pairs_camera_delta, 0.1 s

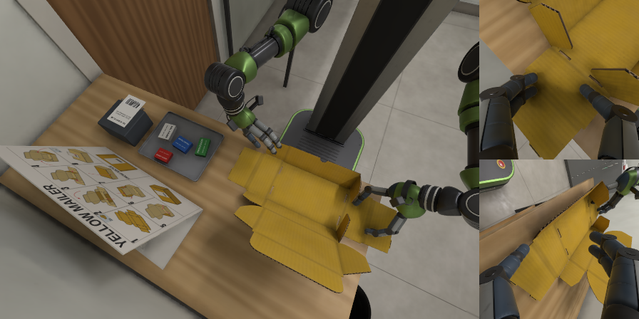R 78 -43 676, 63 68 36, 39 13 -91, 93, tips 0 -56 146, 12 54 147, -12 54 147. L 351 159 622, -56 52 65, -22 -85 49, 64, tips 0 41 144, 12 -40 146, -12 -42 146. Base. Camera 670, -5 -41 -91

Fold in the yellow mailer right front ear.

R: position x=+23 y=-16 z=+11 rotation rx=+2.0 ry=+0.9 rz=-0.7 grip=+1 thumb thumb_x=+0 thumb_y=+0 thumb_z=+0 index index_x=+0 index_y=+0 index_z=+0 middle middle_x=+0 middle_y=+0 middle_z=+0 | L: position x=+1 y=+4 z=+12 rotation rx=-0.4 ry=+1.0 rz=-0.6 grip=+2 thumb thumb_x=+0 thumb_y=+1 thumb_z=+1 index index_x=+0 index_y=+0 index_z=+0 middle middle_x=+0 middle_y=+1 middle_z=+0 | base forward=+0 left=+0 turn_left=+0.0
